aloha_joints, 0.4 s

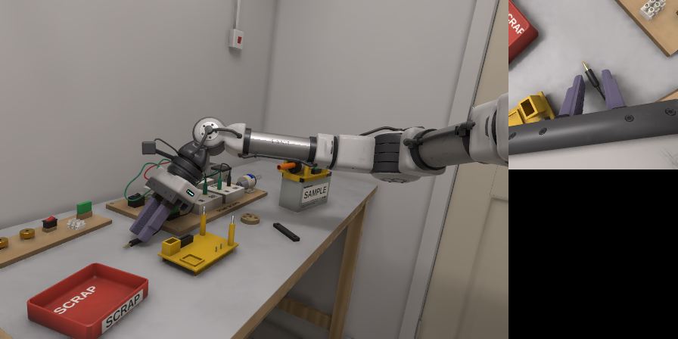R joints 59 70 -88 88 -83 64 -47, 825 -3 803, 22 58 -79, 94 -35 0, 26. Torso joints 622. Base. Camera 377 411 1079, 46 -86 -23, -86 -49 10
[1.034, 1.223, -1.529, 1.540, -1.452, 1.113, -0.826, 0.24, 0.622, 0.000, 0.000, 0.000]

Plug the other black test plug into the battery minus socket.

[1.032, 1.210, -1.539, 1.531, -1.459, 1.103, -0.836, 0.24, 0.622, 0.000, 0.000, 0.000]
